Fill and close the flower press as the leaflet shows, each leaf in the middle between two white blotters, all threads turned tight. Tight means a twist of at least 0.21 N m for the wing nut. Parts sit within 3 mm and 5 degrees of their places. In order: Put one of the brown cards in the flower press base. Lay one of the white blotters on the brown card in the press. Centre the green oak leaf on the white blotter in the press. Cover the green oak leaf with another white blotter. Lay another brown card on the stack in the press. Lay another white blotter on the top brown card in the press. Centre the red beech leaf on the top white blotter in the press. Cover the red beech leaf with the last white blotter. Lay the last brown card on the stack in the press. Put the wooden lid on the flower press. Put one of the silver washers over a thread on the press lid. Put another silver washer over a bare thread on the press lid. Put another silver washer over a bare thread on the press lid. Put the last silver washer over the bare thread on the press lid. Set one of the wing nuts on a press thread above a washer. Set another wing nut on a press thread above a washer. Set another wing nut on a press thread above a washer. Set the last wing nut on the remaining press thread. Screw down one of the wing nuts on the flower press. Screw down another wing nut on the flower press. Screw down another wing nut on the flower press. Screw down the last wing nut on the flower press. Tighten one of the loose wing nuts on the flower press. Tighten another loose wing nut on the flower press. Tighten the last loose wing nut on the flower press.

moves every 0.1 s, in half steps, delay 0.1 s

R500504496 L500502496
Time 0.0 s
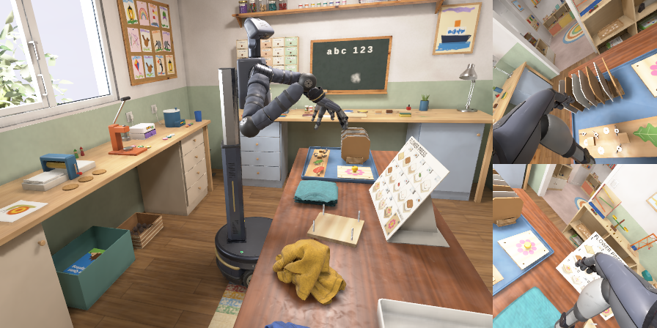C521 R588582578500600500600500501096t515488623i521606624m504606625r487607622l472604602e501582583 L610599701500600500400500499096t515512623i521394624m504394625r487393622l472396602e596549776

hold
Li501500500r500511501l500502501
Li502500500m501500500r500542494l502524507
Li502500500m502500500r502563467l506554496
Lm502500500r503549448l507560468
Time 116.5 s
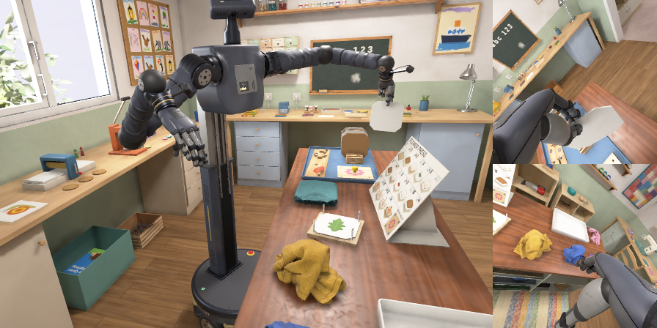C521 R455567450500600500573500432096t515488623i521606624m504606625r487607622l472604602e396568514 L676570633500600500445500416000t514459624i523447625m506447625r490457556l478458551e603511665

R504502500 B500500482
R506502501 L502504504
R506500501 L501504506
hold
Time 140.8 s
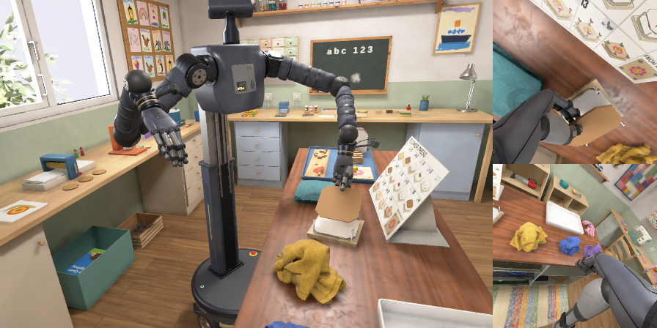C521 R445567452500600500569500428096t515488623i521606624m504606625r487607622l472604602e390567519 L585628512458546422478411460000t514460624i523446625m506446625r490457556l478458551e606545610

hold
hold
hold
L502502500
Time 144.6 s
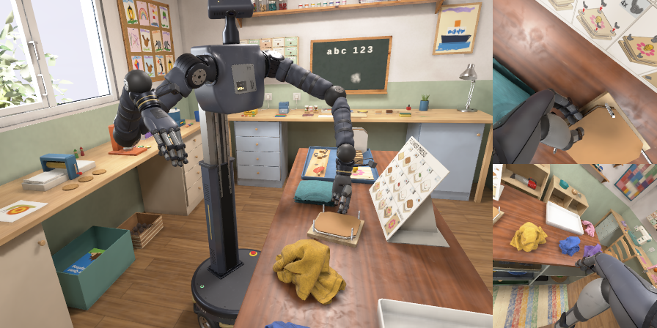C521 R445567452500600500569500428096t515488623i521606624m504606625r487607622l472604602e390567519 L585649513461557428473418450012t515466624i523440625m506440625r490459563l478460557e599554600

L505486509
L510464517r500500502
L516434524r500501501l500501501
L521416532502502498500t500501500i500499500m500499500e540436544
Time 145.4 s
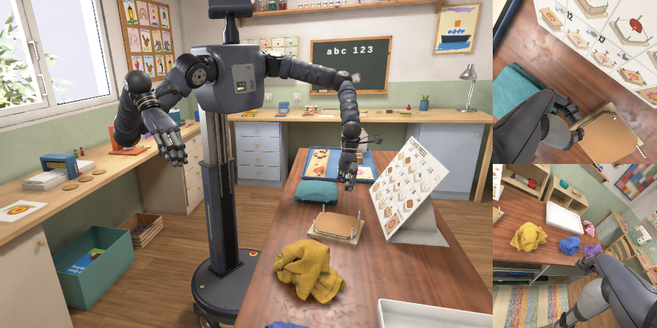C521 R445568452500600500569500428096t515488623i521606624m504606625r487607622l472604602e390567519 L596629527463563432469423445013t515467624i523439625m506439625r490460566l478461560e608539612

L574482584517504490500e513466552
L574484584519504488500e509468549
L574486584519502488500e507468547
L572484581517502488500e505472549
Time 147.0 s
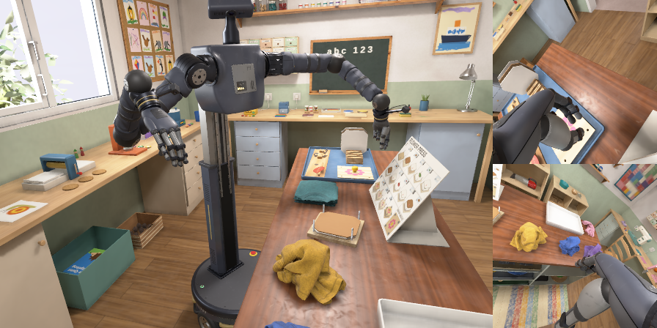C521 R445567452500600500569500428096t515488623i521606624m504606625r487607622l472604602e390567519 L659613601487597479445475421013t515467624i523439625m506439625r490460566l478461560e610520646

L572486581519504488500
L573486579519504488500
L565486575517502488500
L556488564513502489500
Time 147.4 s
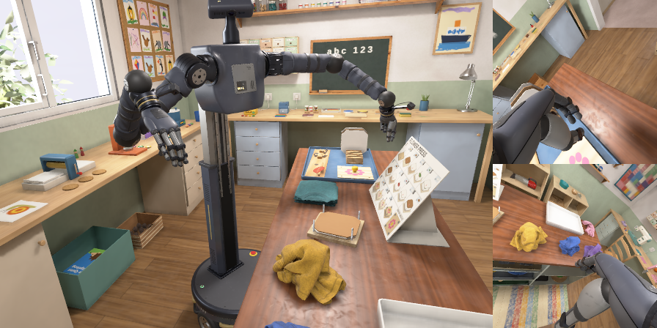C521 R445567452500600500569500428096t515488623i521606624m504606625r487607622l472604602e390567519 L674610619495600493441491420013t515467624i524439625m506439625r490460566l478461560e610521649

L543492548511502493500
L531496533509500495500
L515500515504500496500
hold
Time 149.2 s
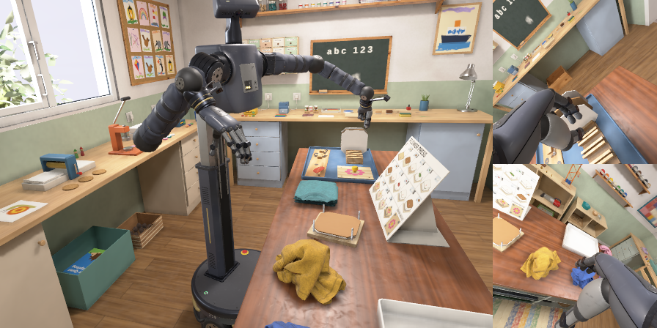C521 R489567449500600500586500450096t515488623i521606624m504606625r487607622l472604602e417567498 L667608686500600500465500406013t515467624i524439625m506439625r490460566l478461560e591522685

B500500525
R498502500 L502502496
R498502498 L505502494
hold
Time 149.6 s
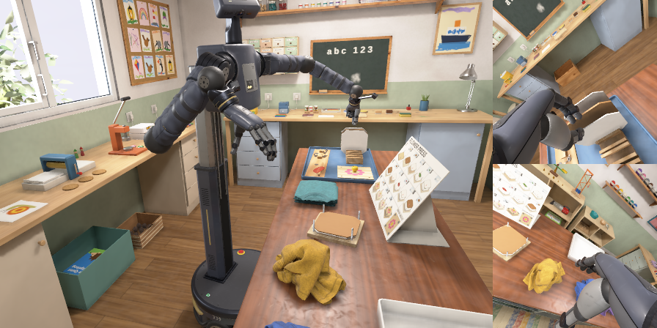C521 R501567451500600500590500457096t515488623i521606624m504606625r487607622l472604602e426567493 L659608702500600499473499404013t515467624i524439625m506439625r490460566l478461560e583522694

hold
hold
hold
hold
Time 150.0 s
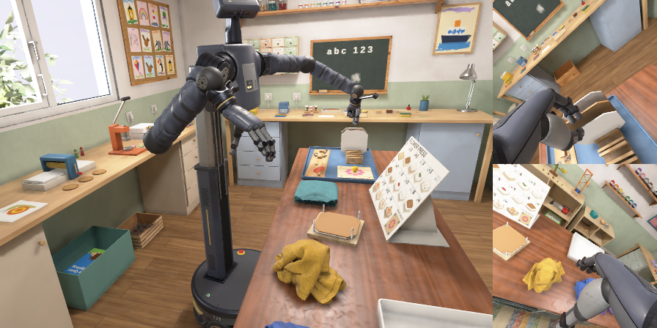C521 R501567450500600500590500457096t515488623i521606624m504606625r487607622l472604602e425567494 L660608700500600500473500404013t515467624i524439625m506439625r490460566l478461560e584522693

hold
hold
hold
L502518502
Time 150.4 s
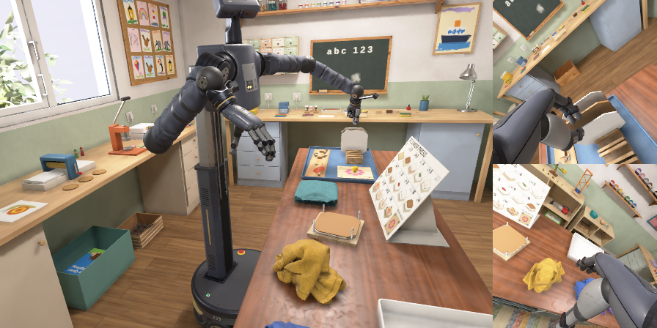C521 R501567451500600500590500457096t515488623i521606624m504606625r487607622l472604602e425567494 L659608700500600500473500404013t515467624i524439625m506439625r490460566l478461560e584522693

L503532506
L504538504
L502532502
L502520498
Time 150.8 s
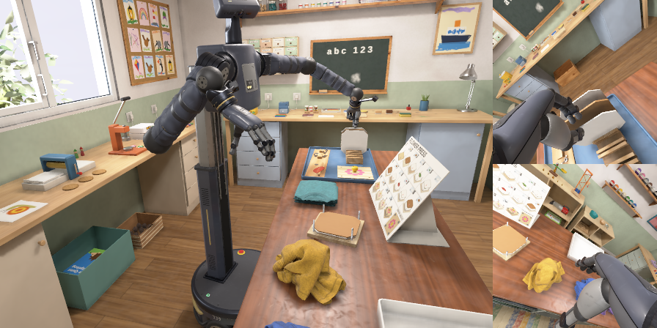C521 R501567451500600500590500457096t515488623i521606624m504606625r487607622l472604602e425567494 L660612701500600500473500404013t515467624i524439625m506439625r490460566l478461560e585524692

hold
hold
hold
L502516504
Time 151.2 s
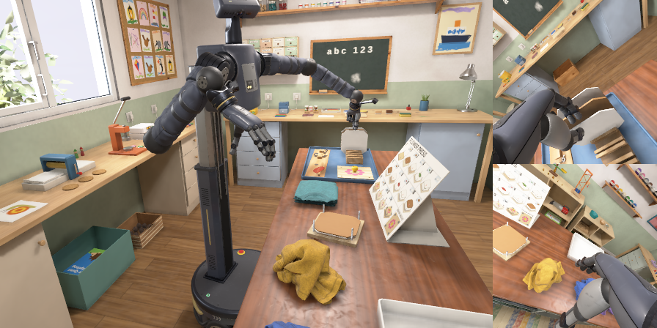C521 R501567451500600500590500457096t515488623i521606624m504606625r487607622l472604602e425567494 L660614701500600500473500404013t515467624i524439625m506439625r490460566l478461560e585525691

L501530506500498500500
L502536504
L502532500
L502520500
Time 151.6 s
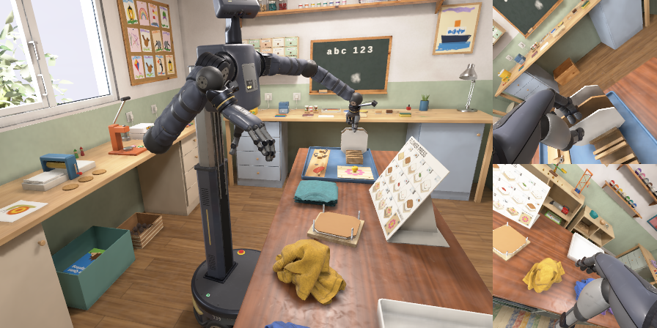C521 R501567451500600500590500457096t515488623i521606624m504606625r487607622l472604602e425567494 L659619702500600500474500403013t515467624i524439625m506439625r490460566l478461560e586528689

L502510500
Lm500498501
hold
Lt500497501i500503501m500502501
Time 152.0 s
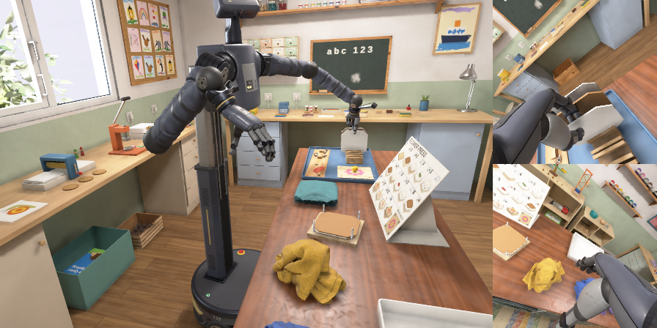C521 R500567450500600500590500457096t515488623i521606624m504606625r487607622l472604602e425567494 L659621701500600500474500403013t515467624i524439625m506440625r490460566l478461560e586529688

Lt500496500m500504500
Lt500495500i500505500m500505500
Lt500495500i500507500m500505500
Lt500496500i500506500m500505500
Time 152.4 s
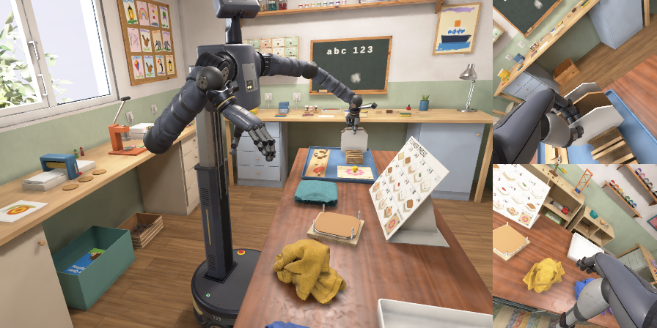C521 R501567451500600500590500457096t515488623i521606624m504606625r487607622l472604602e425567494 L659621702500600500474500403004t515463624i524443626m506445625r490460566l478461560e586529688

Lt500495500i500505499m500504500
Lt501496499m500502499
Lt501489496i499505498m500504497r500500498l500499498
Lt502483493i498508497m500507496r500500497l501500497
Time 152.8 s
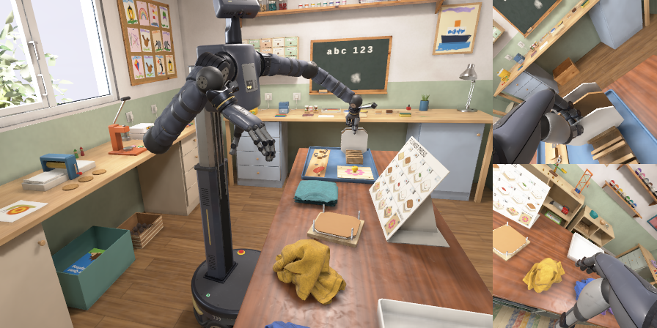C521 R501567451500600500590500457096t515488623i521606624m504606625r487607622l472604602e425567494 L659621702500600500474500403000t515461625i524447626m506447626r490460566l478461559e586529688

Lt502483493m499508496r500500497l501499497
L502500500t502483493i497509496r500500497l501499497
L502488500m499509495r500500497
L502472500m500508496r500500497l500500498
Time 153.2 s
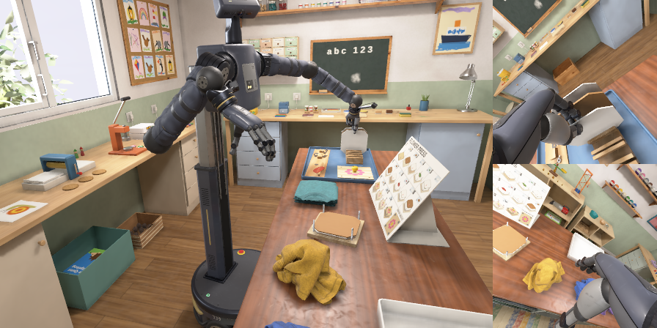C521 R501567451500600500590500457096t515488623i521606624m504606625r487607622l472604602e425567494 L659620702500600500474500403000t515460624i524448625m506447625r490460562l479460555e586529689

L502460500i498509497r500500497l500500498
L502454500
L502450500r500499498l500499498e490466519
L502450498
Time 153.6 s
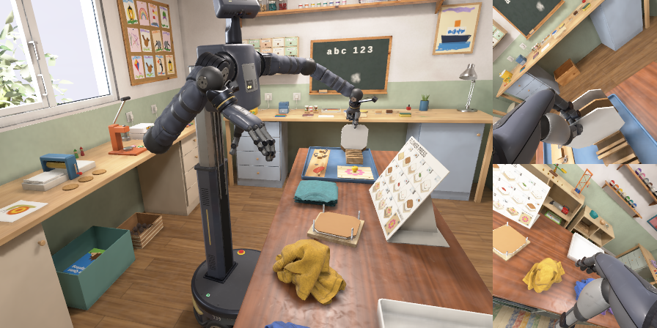C521 R501567451500600500590500457096t515488623i521606624m504606625r487607622l472604602e425567494 L659611702500600500474500403000t515460624i523448626m507447625r490460559l479460553e584525692

L502458500
L502472500r499499498l500499499
L502488500
hold
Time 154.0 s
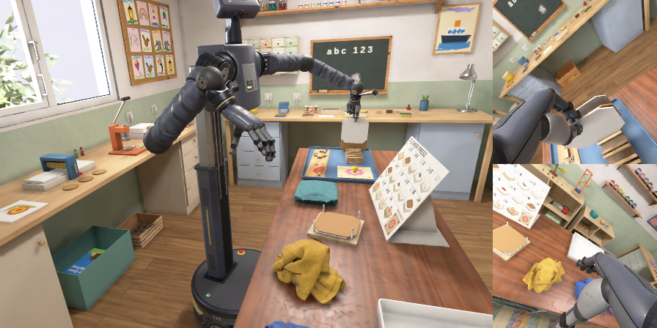C521 R501567451500600500590500457096t515488623i521606624m504606625r487607622l472604602e425567494 L659602702500600500474500403000t515460624i523448626m507447625r490459557l478459551e582520696

Lr500498499
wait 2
L502502500
L499500488498500502500
L491498469494500501500
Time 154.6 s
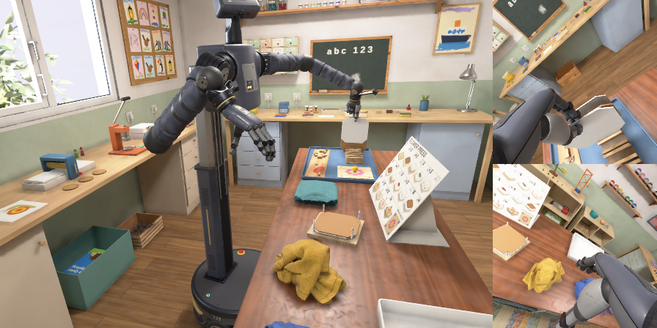C521 R501567451500600500590500457096t515488623i521606624m504606625r487607622l472604602e425567494 L659602702500600500474500403000t515460624i523448626m507447625r490457556l478458551e582520696

L483498444488498503500
L473496423483496504500
L469492409480498504500
L469492405478498504500e495488508
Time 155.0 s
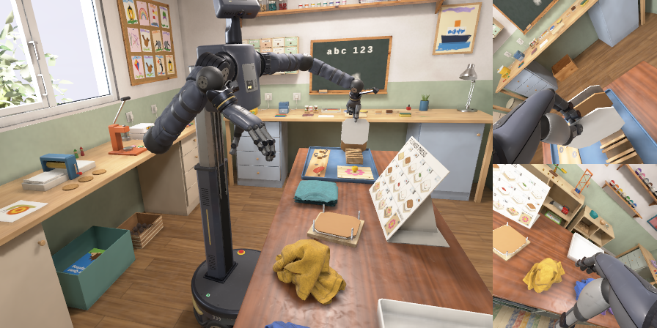C521 R501567451500600500590500457096t515488623i521606624m504606625r487607622l472604602e425567494 L655601691498600492475492404000t515460624i523448626m507447625r490457556l478458551e581519697

L469492405477496506500e500486502
L469494405477496506500e502492496
L469494405479498506500e502494496
L469492405477498506500e503494494
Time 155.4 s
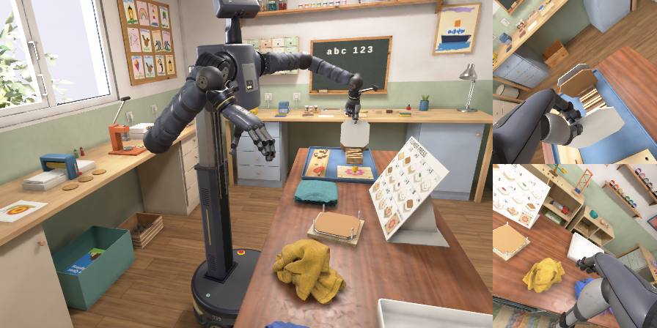C521 R501567451500600500590500457096t515488623i521606624m504606625r487607622l472604602e425567494 L648599670496597476478476406000t515460624i523448626m507447625r490457556l478458551e581517697

L467492404477496506500
L467494404478496504500
L471496411480498504500
L475496423482498504500
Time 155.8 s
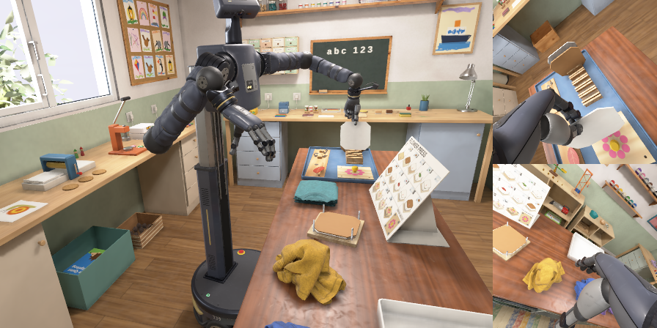C521 R501567451500600500590500457096t515488623i521606624m504606625r487607622l472604602e425567494 L640596648494592461481460410000t515460624i523448626m507447625r490457556l478458551e582516696

L482498438485498505500
L486500456490498503500
L493502473494500501500e502494498
Le502494500
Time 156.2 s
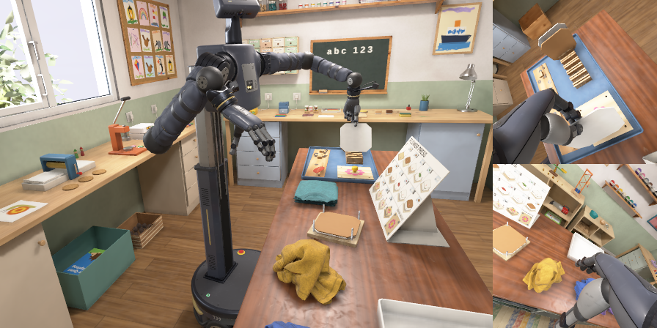C521 R501567451500600500590500457096t515488623i521606624m504606625r487607622l472604602e425567494 L635595634493587451483451415000t515460624i523448626m507447625r490457556l478458551e584517693

L502502498
hold
hold
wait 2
L502504500
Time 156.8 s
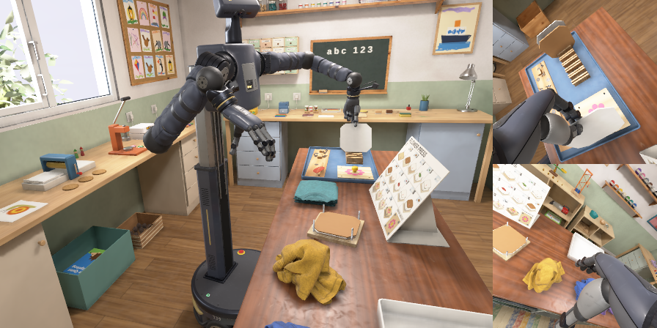C521 R501567451500600500590500457096t515488623i521606624m504606625r487607622l472604602e425567494 L635594633493586450483450415000t515460624i523448626m507447625r490457556l478458551e584517693

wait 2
B500500496
B500500484
L502504498 B500500467
R498504498 L503504494 B500500451
B500500440
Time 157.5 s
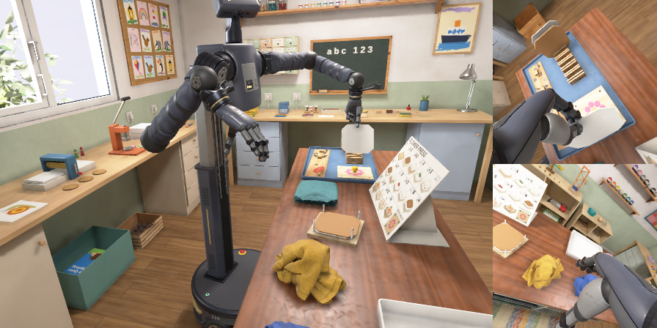C521 R494567450500600500588500453096t515488623i521606624m504606625r487607622l472604602e421567496 L637595626490586450479450416000t515460624i523448626m507447625r490457556l478458551e588517688

L498500496 B500500433
B500500432
R500500502 B499500436
B499500446
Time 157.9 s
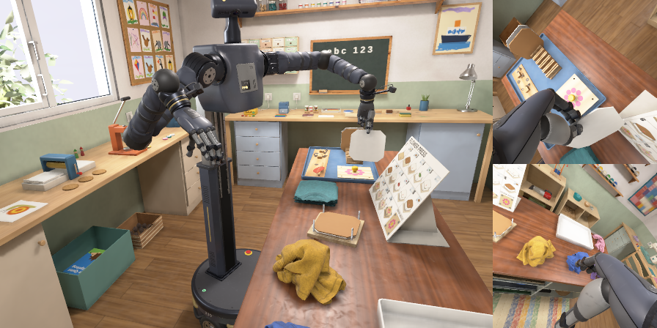C521 R464568449500600500578500437096t515488623i521606624m504606625r487607622l472604602e402567509 L638595594481586454464450422000t515460624i523448626m507447625r490457556l478458551e603517665

B500500458
B500500474
R504502500 L504504502
R506502501 L503504506
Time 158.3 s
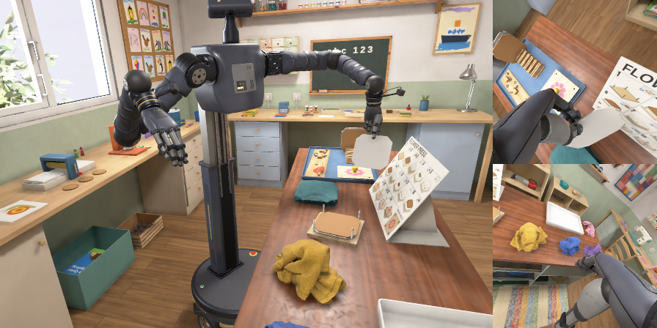C521 R444567452500600500569500427096t515488623i521606624m504606625r487607622l472604602e390567520 L636595573475587457454450427000t515460624i523448626m507447625r490457556l478458551e610517648

hold
hold
Li499508497m499509496
hold
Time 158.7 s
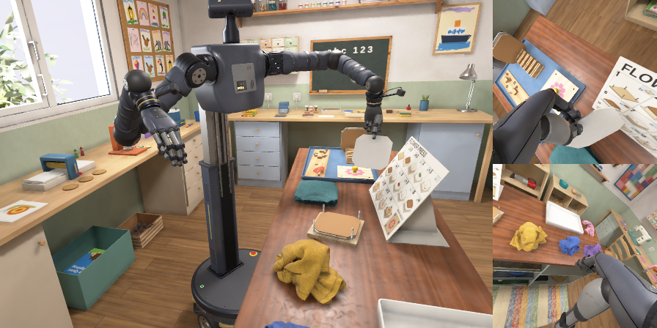C521 R445567452500600500569500427096t515488623i521606624m504606625r487607622l472604602e390567520 L636595574475586456454450427000t515460624i523448626m507447625r490457556l478458551e610517648

L500502498
hold
hold
L486512483496500504500
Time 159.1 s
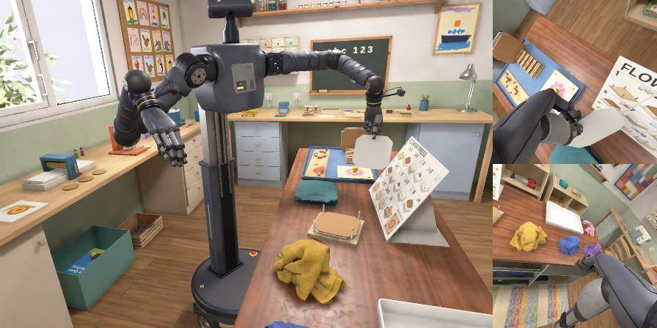C521 R445567452500600500569500427096t515488623i521606624m504606625r487607622l472604602e390567520 L636595574475586456454450427000t515460624i525448626m507447625r490457556l478458551e610517648

L467522463489498505500
L450530441485498509500
L439536428483498510500
L433540421481496512500e506520460
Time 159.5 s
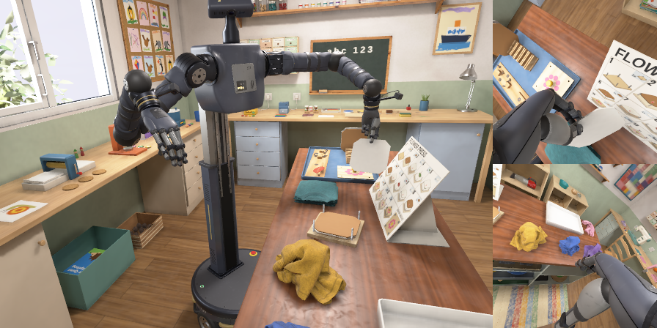C521 R445567452500600500569500427096t515488623i521606624m504606625r487607622l472604602e390567520 L630598567472583451456444430000t515460624i525448626m507447625r490457556l478458551e611519645

Re500498498 L433542423481496512500e506518458
L433540423479496512500e504522456
L433540423479496512500e502530456
L433540421481496512500e500528456
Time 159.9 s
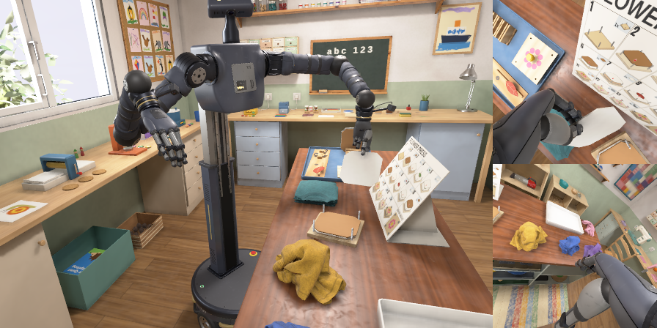C521 R445568452500600500569500427096t515488623i521606624m504606625r487607622l472604602e390567520 L615606549467572439463431438000t515460624i525448626m507447625r490457556l478458551e612524636

L433542423481498512500
L433542423481498512500
L435542423481496512500
L441542430483496508500
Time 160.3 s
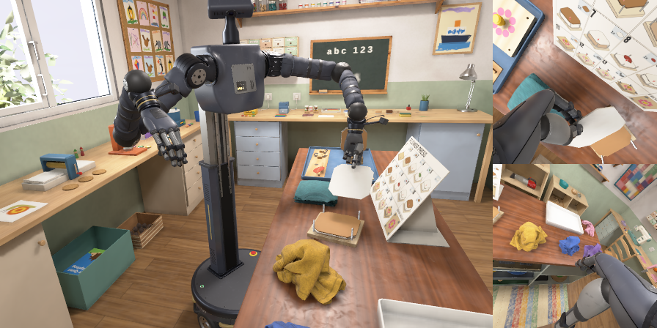C521 R445567452500600500569500427096t515488623i521606624m504606625r487607622l472604602e390567520 L600614532462560429472420448000t515460624i525448626m507447625r490457556l478458551e611532625

L450544439485498507500e485534450
L461546448489498505500
L470546457
L481540466498500502500
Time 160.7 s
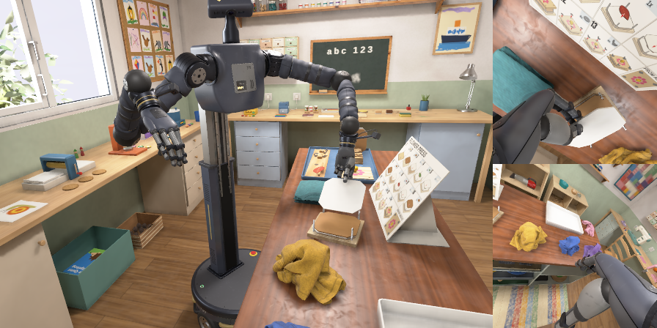C521 R445567452500600500569500427096t515488623i521606624m504606625r487607622l472604602e390567520 L588622518461550423477413456000t515460624i525448626m507447625r490457556l478458551e608540614

L488530477
L495518489
hold
hold
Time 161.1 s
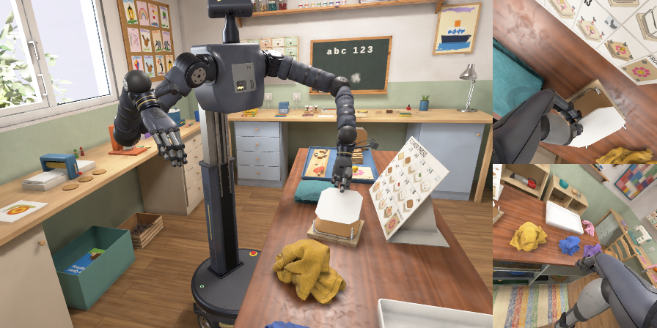C521 R445567452500600500569500427096t515488623i521606624m504606625r487607622l472604602e390567520 L585629512460549422478413457000t515460624i525448626m507447625r490457556l478458551e605545608

hold
Lt503483494m499509495
hold
hold
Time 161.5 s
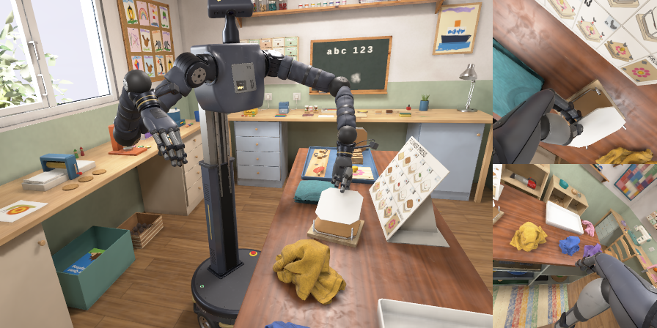C521 R445567452500600500569500427096t515488623i521606624m504606625r487607622l472604602e390567520 L585629512460549422478413457000t515460624i525448626m507448625r490457556l478458551e605545608

hold
hold
L496518496496500504500
L491534489491500507500
L489544487491500507500
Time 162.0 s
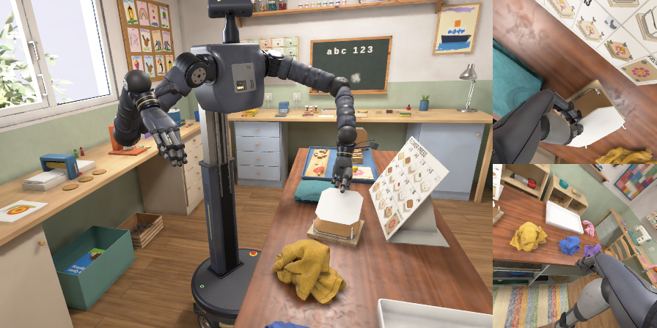C521 R445567452500600500569500427096t515488623i521606624m504606625r487607622l472604602e390567520 L585629512460547422479412458000t516460624i525448626m507448625r490457556l478458551e605546608

L495544487491500505500
L499540494492500503500
L500532498489500505500
L502528502489500507500
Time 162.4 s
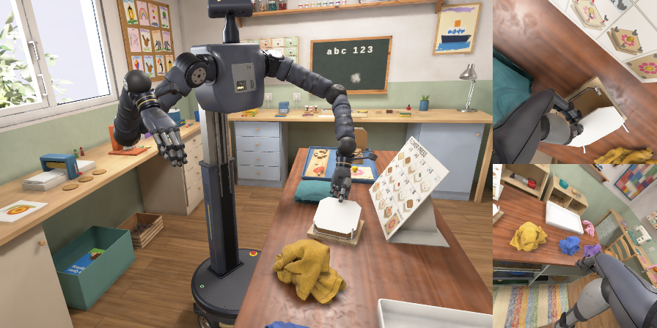C521 R445567452500600500569500427096t515488623i521606624m504606625r487607622l472604602e390567520 L583638509458541419482409463000t516460624i525448626m507448625r490457556l478458551e601554607

L504530504487500507500
L504528504485500507500
L505526507485500507500e488528517
L506516505491500505500
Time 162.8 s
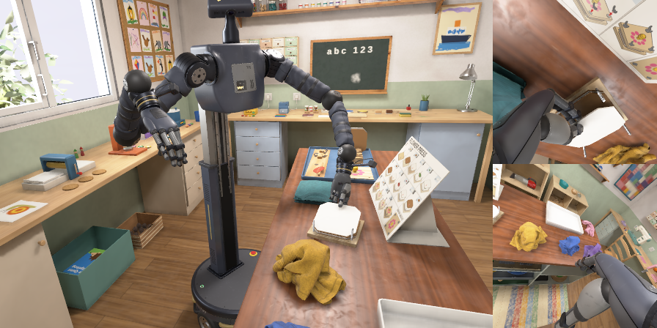C521 R445567452500600500569500427096t515488623i521606624m504606625r487607622l472604602e390567520 L583643510456531416487405472000t516460624i525448626m507448625r490457556l478458551e597561610

L504508502t502487495i498506498m499507496
L502502500t501495499i499502500m500502499
L500500500t500501500i500499500m500499500
Lt500502500i500498500m500498500
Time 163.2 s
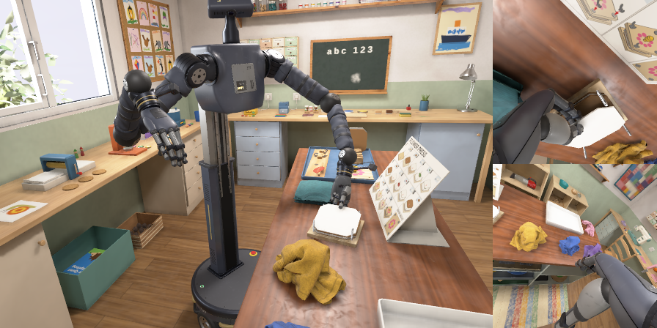C521 R445567452500600500569500427096t515488623i521606624m504606625r487607622l472604602e390567520 L583645510455527415489404476000t516461625i525447626m507447625r490457556l478458551e596563611

L504500504t500503499i501495500m500497499
L512498519t500503499i501495500m500496499
L519494534500500498500t500505500i501489500m500494500r500502504l501502502
L517498530509502495500t500503500i500491499l501503503
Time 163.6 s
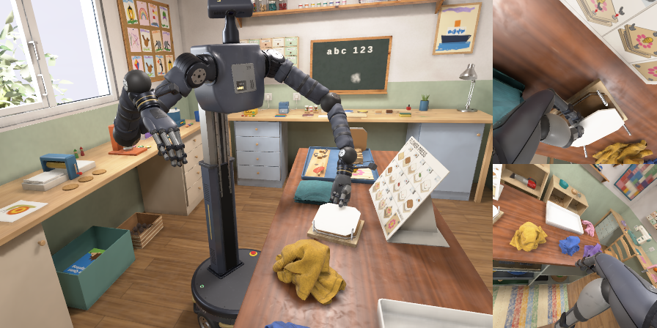C521 R445567452500600500569500427096t515488623i521606624m504606625r487607622l472604602e390567520 L584644512455527415489404475004t515464624i524448626m507444625r490457556l478458551e597562612

L510506517521502488500t500501500r500502507l500502506
L504512502528502485500i499498499r500500504
L499516494530502483500i499500500r500500504l500500503
L499516490528502485500m499500500l501500502
